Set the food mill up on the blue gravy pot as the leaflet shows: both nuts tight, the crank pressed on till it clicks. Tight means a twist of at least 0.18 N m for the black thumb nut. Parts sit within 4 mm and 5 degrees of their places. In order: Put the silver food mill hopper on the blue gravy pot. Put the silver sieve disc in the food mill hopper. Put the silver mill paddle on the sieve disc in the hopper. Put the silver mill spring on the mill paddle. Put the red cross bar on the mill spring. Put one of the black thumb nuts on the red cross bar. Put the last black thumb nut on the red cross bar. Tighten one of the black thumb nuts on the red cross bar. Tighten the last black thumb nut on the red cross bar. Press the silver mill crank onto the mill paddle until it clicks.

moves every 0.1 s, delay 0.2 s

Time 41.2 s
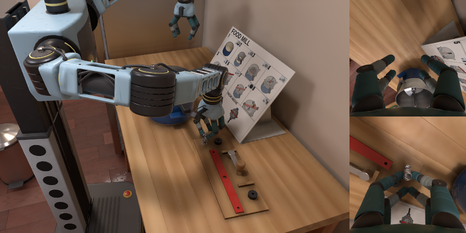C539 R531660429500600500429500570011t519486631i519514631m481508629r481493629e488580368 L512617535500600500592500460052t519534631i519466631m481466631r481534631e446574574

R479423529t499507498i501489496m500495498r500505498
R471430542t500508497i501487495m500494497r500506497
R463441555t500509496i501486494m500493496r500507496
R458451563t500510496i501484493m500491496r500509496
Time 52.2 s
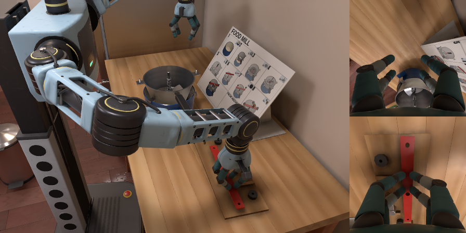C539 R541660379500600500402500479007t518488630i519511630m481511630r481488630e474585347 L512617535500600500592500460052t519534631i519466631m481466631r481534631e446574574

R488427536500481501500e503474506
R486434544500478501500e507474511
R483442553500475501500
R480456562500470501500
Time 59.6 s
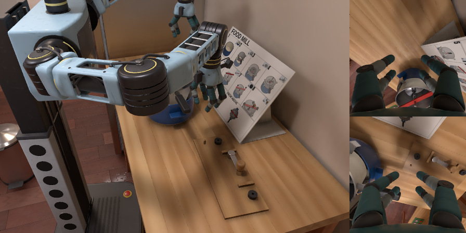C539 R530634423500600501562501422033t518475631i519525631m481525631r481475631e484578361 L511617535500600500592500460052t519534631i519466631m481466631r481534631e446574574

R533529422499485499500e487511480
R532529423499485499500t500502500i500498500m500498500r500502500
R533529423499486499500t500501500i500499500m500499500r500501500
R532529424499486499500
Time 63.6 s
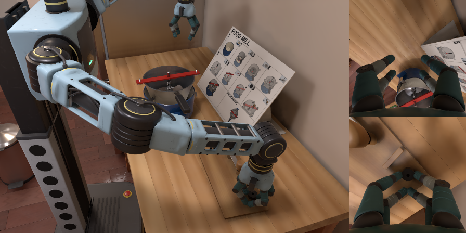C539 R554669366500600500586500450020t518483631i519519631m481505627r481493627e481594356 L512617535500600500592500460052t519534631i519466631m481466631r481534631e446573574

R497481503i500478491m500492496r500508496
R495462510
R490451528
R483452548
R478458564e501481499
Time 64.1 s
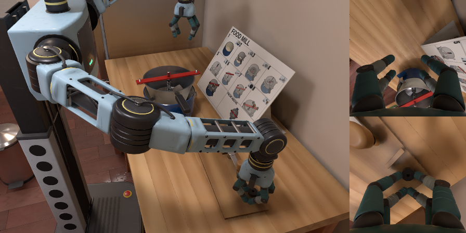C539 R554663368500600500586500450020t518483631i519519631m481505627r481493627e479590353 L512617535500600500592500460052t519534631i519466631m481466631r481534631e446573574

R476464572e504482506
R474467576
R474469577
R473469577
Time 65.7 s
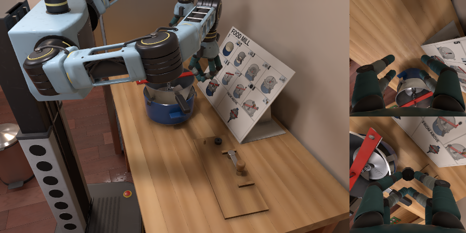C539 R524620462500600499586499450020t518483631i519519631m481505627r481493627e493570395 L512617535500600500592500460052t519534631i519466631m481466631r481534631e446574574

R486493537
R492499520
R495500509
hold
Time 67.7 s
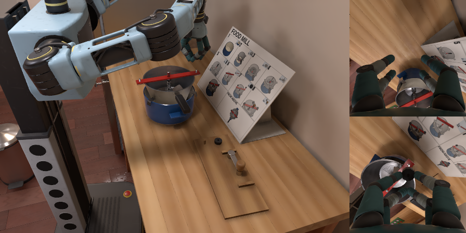C539 R519617479500600500586500450020t518483631i519519631m481505627r481493627e492570408 L511617535500600500592500460052t519534631i519466631m481466631r481534631e446574574

R500522499
R499517499
R498513499
R498511498
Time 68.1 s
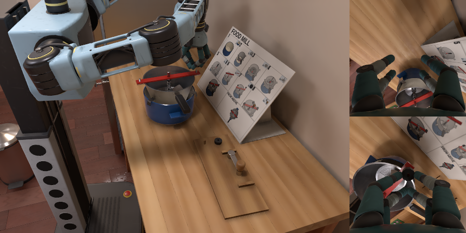C539 R519625479500600500586500450020t518483631i519519631m481505627r481493627e492573407 L512617535500600500592500460052t519534631i519466631m481466631r481534631e446574574

R499507499
hold
hold
R499500499
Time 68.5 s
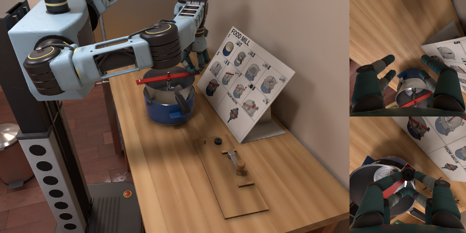C539 R519629479500600500586500450020t518483631i519519631m481505627r481493627e493575407 L511617535500600500592500460052t519534631i519466631m481466631r481534631e446574574

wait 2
Rt500506498i500488496m500496498r500504498
Rt500499500i500499500m500501500r500501500
Rt500498500i500502500m500502500r500498500
Rt500496500i500504500m500504500r500496500
Rt500493500i500507500m500512502r500489502
Rt500493500m500514502r500487502
Rt500497500i500502499m500513502r500488502
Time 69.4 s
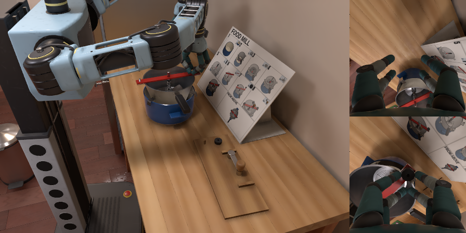C539 R519629479500600500586500450029t518478631i519523631m481510628r481489628e493575407 L512617535500600500592500460052t519534631i519466631m481466631r481534631e446574574

Ri500499500m500508502r500492502
R499499498t500501500m500505501r500495501
Ri500499500m500503501r500497501
hold
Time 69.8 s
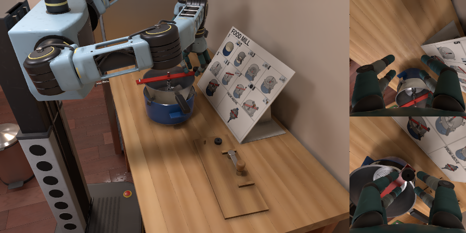C539 R519629479500600500586500450034t518475631i519525631m481523630r481477631e493575407 L511617535500600500592500460052t519534631i519466631m481466631r481534631e446574574

hold
R500480496500501500500
R501464491500505500500
R505466482500520500500
R508484472500536500500e500488480
R512504463500549500500
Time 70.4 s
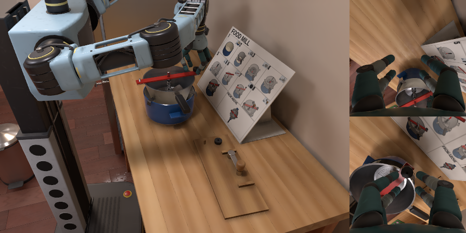C539 R520623478500600500585500447033t518475631i519524631m481524631r481476631e492571406 L512617536500600500592500460052t519534631i519466631m481466631r481534631e446574574

R515517457500555500500t500501500i500498500m500499500r500501500
R517526452500557500500i500499500m500500501r500500501
R517532449500558500500r500499500
R516535451500558500500i500501500m500501500r500499500
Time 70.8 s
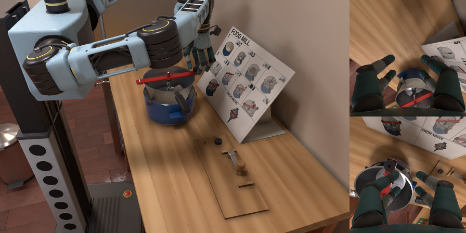C539 R524623467500600500547500412032t518476631i519524631m481524631r481476631e493571395 L512617535500600500592500460052t519534631i519466631m481466631r481534631e446574574

R514535456500558500500m500500499r500500499
R514536458500558500500r500501500
R513539458500558500500
R514540458500558500500e496513476
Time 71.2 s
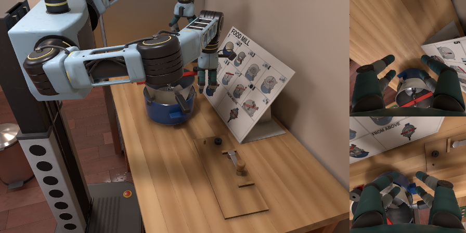C539 R530634452500600500485500401032t518476631i519524631m481524631r481476631e493575384 L511617535500600500592500460052t519534631i519466631m481466631r481534631e446574574

R513540459500557500500t500501500i500498500r500501500e496513479
R511536464500553500500i500499500m500500501e496511483
R510532470500547500500
R507529476500532499500
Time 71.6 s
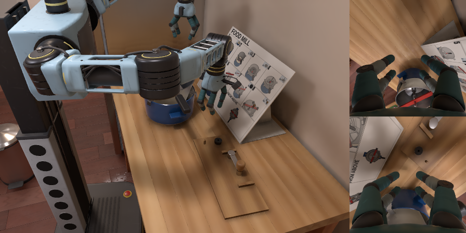C539 R534647439500600500429500430031t518477631i519524631m481524630r481477631e491579376 L512617535500600500592500460052t519534631i519466631m481466631r481534631e446574574

R505527481
R503519488
R501511493500502500500t500499500
hold
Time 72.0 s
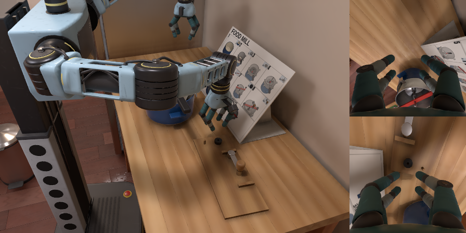C539 R537657431500600500409500459030t518477631i519523631m481524631r481477631e490583373 L512617535500600500592500460052t519534631i519466631m481466631r481534631e446574574

hold
hold
hold
hold
hold
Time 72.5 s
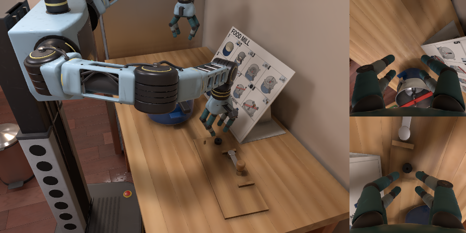C539 R537659431500600500409500460031t518476631i519523631m481524631r481477631e490583373 L512617535500600500592500460052t519534631i519466631m481466631r481534631e446574574

R499499500
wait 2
R499511501
R499523501499500500500
R499529501
R499527501
R499518500
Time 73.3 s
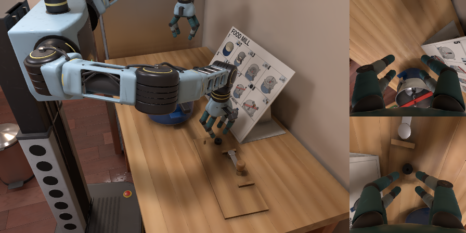C539 R537664431500600500409499460031t518476631i519523631m481524631r481477631e491586375 L511617535500600500592500460052t519534631i519466631m481466631r481534631e446574574

hold
hold
R499501499t500506500i500495500m500494500r500505500
Rt500510500
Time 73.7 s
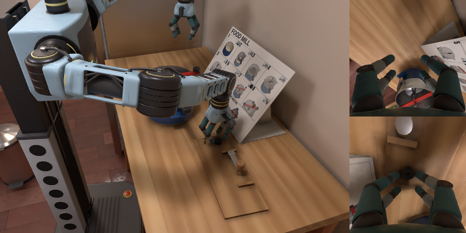C539 R537669431500600499409500459031t518476631i519523631m481524631r481477631e491588376 L512617535500600500592500460052t519534631i519466631m481466631r481534631e446574574

Rt500505500i500495500m500494500r500505500
R499500499t500499500i500499500m500494500r500505500
Rt500501500m500498500r500502500
Rt500507498i500492497m500493497r500507498
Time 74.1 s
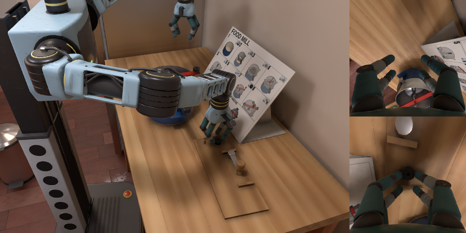C539 R538669431500600499409500460023t518481631i519521632m481517631r481482631e491588376 L512617535500600500592500460052t519534631i519466631m481466631r481534631e446574574

Rt500512496i500484495m500487494r500513495
Rt500515494i500479492m500482492r500517492
R499500499t500513495m500487494r500513494
Rt500513495i500479492
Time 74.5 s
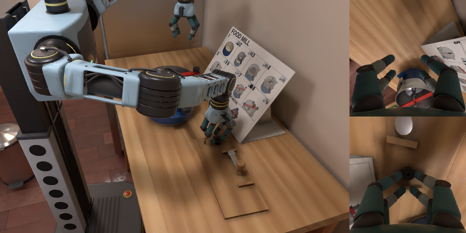C539 R538669431500600499409500460020t518483631i519520631m481506627r481493627e491588376 L512617535500600500592500460052t519534631i519466631m481466631r481534631e446574574

hold
hold
R499480499 L502500488500488500500t500499500i500501500m500501500r500499500
R498458500 L506500476500476500500
R497435500 L510501463500463500500t500494499i500509499m500509499r500491499
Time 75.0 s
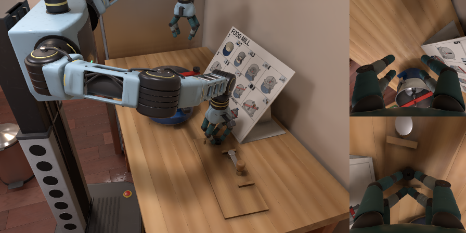C539 R537668431500600499409500460020t518484630i519520631m481506627r481494627e491588375 L512617535500600500593500463052t519534631i519466631m481466631r481534631e447574574

R494424501500498500500 L512501456500455500500t500497500i500503500m500503500r500497500
R487426503500487500500 L513502453500450500500t500491499i500512498m500512498r500487498
R480434506500474500500 L514502453500448499500t500500501i500500501m500500501r500500501
R471448508500460500500e493477492 L513503454500448499500t500500501e528490473
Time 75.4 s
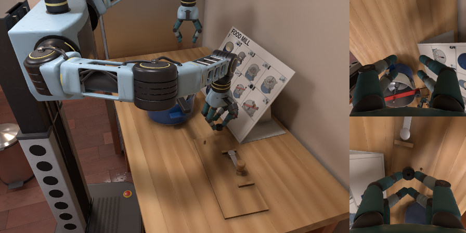C539 R536647432501600500410501457020t518484630i519520631m481505627r481494627e490578372 L516617522499600500600501507041t519529631i519472630m481472630r481528631e455572568

R464460511500451501500e494481494 L513502456499448499500t500501500i500497501m500498501r500503501
R459470512499447501500 L512502457499448499500
R457477513499445501500 L512502458499447499500t500498500i500502500m500502500r500497500
R460483511499444500500 L511502459500447500500t500495499i500507498m500507498r500492498
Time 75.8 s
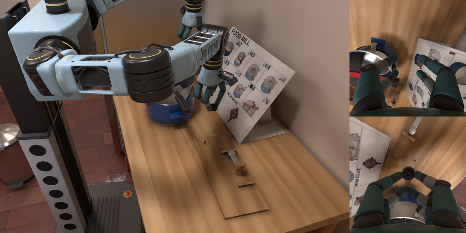C539 R526632435501600500440501420020t518484630i519520631m481505627r481494627e487571369 L520618508500600500580500560040t519528631i519472631m481472631r481528631e463569560

R465486509500443500500 L510502461500447500500t500498500i500502500m500502500r500498500
R469489507500444501500 L508503464500448500500t500494499i500509498m500509498r500491498
R470490507500444501500 L506503468500449499500t500501500i500499500m500499500r500501500
R470490508500444501500 L504504473499454499500t500500501i500499501m500499501
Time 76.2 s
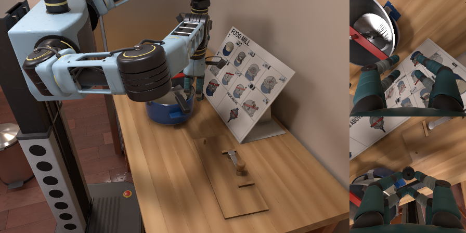C539 R515627438501600500497500400020t518484630i519520631m481505627r481494627e486570367 L524619495499600500533500594032t519524631i519476630m481476630r481523631e470567550

R470491509500444500500e500498502 L503505477499461499500m500497501r500504501
R471490510500444500500e500497502 L502508480499474499500
R472491511500445500500 L502511482
R473490512500445501500 L501510487
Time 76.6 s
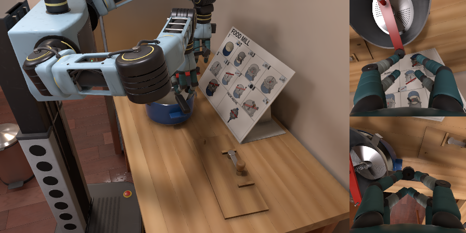C539 R506625441501600500556500417020t518484630i519520631m481505627r481494627e486570367 L526621487500600500488500599033t519524631i519475631m481476631r481524631e474566544

R474491513499445501500 L500506493500498500500
R475491514499444501500
R475491516500445500500
R475490517500445500500e506499515
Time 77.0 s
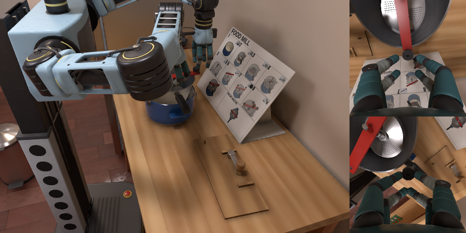C539 R498622445501600500594499465020t518484630i519520631m481505627r481494627e487570369 L526623484500600500483500599033t519524632i519475631m481476631r481524631e475567541

R476490518500445500500e506498517
R476491519500444500500e506497519
R476491521500444500500
R476491522500444500500
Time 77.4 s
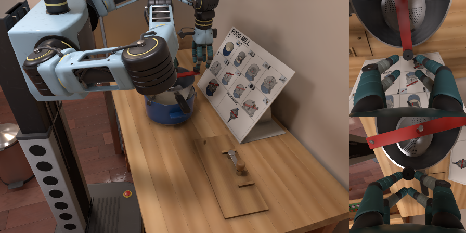C539 R490619450501600500597499526020t518484630i519520631m481505627r481494627e489569374 L526623484500600500483500599033t519524632i519475631m481476631r481524631e475567542

R476492522500445500500
R477493521500445500500
R479494521500445500500
R482495519500448500500
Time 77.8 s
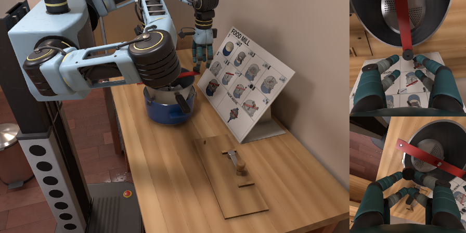C539 R483616457501600501564499577020t518484630i519520631m481505627r481494627e491569382 L526623484500600500483500599033t519524632i519475631m481476631r481524631e475567542

R484496517500454500500
R482499515500468500500e502499519
R481502513e501498517
R484503509
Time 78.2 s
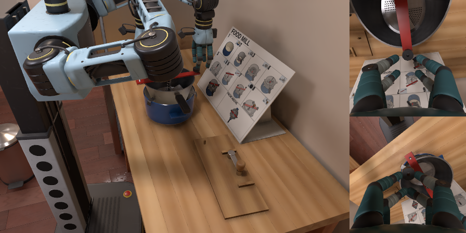C539 R477615463501600501516499599020t518484630i519520631m481505627r481494627e493571389 L526623484500600500483500599033t519524632i519475631m481476631r481524631e475567542

hold
hold
Rt500512496i500478491
hold
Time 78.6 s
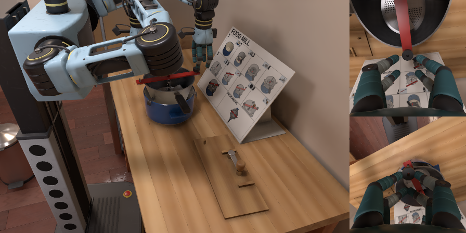C539 R474616466501600500511499599020t518484630i519520631m481505627r481494627e493570392 L526623484500600500483500599033t519524632i519475631m481476631r481524631e475567542

hold
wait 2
L498500501
hold
hold
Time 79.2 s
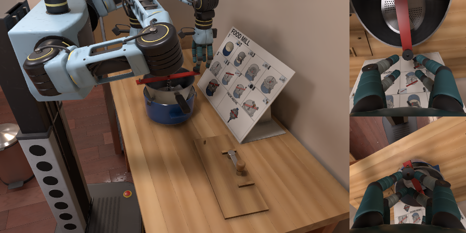C539 R474616466501600501511499599020t518483631i519519631m481505627r481494627e493570392 L526623484500600500483500599033t519524632i519475631m481476631r481524631e475567542

hold
hold
R501509500500495500500 L500505499500496500500
R503519500500492500500 L500512499500493500500
R503526500500492500500 L500517499500493500500
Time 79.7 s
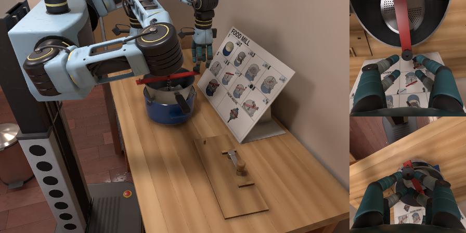C539 R474616466501600501511499599020t518483631i519519631m481505627r481494627e493570392 L526624484500600500483500599033t519524632i519475631m481476631r481524631e475567542

R502527500500495500500 L500517499t500494500i500506500m500506500r500495500
R500523499 L499512500i500511500m500510500
R499518499 Lt500494500i500506500m500505500r500495500e501499498
R499514499 Lt500499499i500506500m500505500r500495500
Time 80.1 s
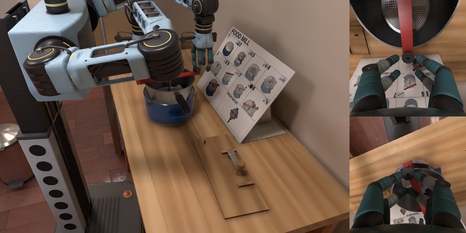C539 R475623466500600500503500600020t518483631i519519631m481505627r481494627e494575392 L527629484500600500477500597028t519522632i519478631m481478631r481522631e476569542

R499511500 L498501499i500500499m500503500r500495500
R499508500 L499501499t500497499i500504499m500501500r500499500
Lt500491498i500511496m500507497r500493497
Lt500487496i500518493m500514494r500486494
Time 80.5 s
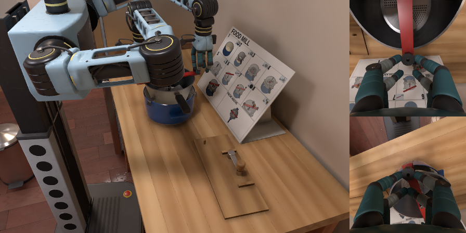C539 R475628466500600501503499600019t518483631i519519631m481505627r481494627e494576392 L526630484500600500476500597024t519521631i519480632m481484631r481517631e476568542

Lt500485495i500522491m500517492r500483492
hold
Lm500508497r500493497
Lm500507497
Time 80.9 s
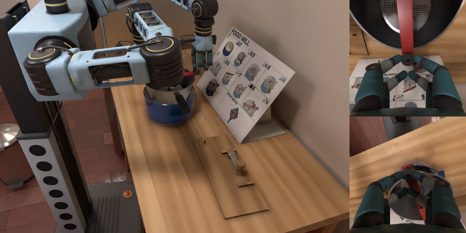C539 R475629466500600500503500600017t518484631i519517630m481505627r481494627e494577392 L526630484500600500476500597020t519518631i519482631m481495627r481507627e476569542

hold
hold
L500500499
hold
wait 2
